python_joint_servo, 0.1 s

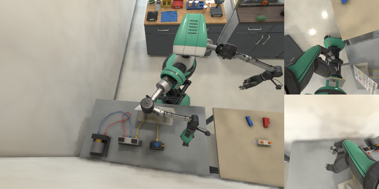R joints 65 101 -59 120 62 -94 120, 373 -515 274, 26 7 -96, -9 -99 -10, 41, tips 15 19 125, 24 75 126, 6 75 126, -10 40 66, -22 39 59. L joints 125 -23 148 53 -129 -107 41, 492 64 347, -66 -63 -41, -19 -39 90, 29, tips 15 -25 125, 24 -69 126, 7 -69 126, -10 -40 66, -21 -39 59. Torso joints 357. Base. Camera 248 -738 1355, -34 28 -90, 80 60 -11
right.servo_j([1.139, 1.754, -1.037, 2.094, 1.088, -1.642, 2.090])
right.gripper.move(0.041)
right.move_thumb(0.015, 0.019, 0.125)
right.move_index(0.024, 0.075, 0.126)
right.move_middle(0.006, 0.075, 0.126)
right.move_ring(-0.010, 0.040, 0.066)
right.move_little(-0.022, 0.039, 0.059)
left.servo_j([2.174, -0.397, 2.580, 0.922, -2.244, -1.866, 0.712])
left.gripper.move(0.029)
left.move_thumb(0.015, -0.025, 0.125)
left.move_index(0.024, -0.069, 0.126)
left.move_middle(0.007, -0.069, 0.126)
left.move_ring(-0.010, -0.040, 0.066)
left.move_little(-0.021, -0.039, 0.059)
torso.move(0.357)
base.move(0.000, 0.000, 0.000)

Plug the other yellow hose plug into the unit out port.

right.servo_j([1.157, 1.666, -0.982, 2.040, 1.074, -1.640, 1.975])
right.move_thumb(0.015, 0.018, 0.125)
right.move_little(-0.021, 0.039, 0.059)
left.move_ring(-0.010, -0.040, 0.065)
